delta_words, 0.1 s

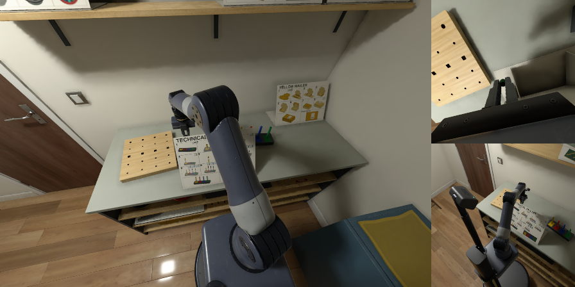R -161 572 552, 0 100 0, 99 0 16, 12. Base. Head -9 49. Camera 1598, 0 76 65, 100 0 0

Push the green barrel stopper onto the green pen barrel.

R right 52 away 15 cw 1 close 12 B500500500
